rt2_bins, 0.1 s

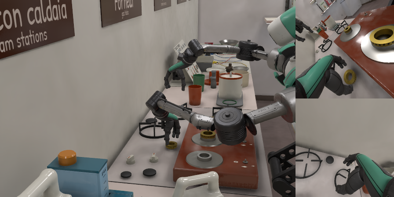R 597 -235 189, 0 1 -100, 91 -42 0, 71, tips 15 3 124, 24 90 125, 6 90 125, -10 41 66, -21 39 59. L 569 45 43, 0 -1 -100, 26 97 -1, 64, tips 15 -7 124, 24 -86 125, 7 -86 125, -10 -40 66, -21 -39 60. Base. Camera 327 1400 644, 23 -93 -29, -97 -23 -3

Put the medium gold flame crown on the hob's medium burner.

0 128 128 128 128 128 128 65 128 128 128 128 128 128 128 128 128 128 128 128 128 128 128 128 128 122 128 127 128 86 128 128 128 128 128 128 128 128 128 128 128 128 128 128 128 128 128 128
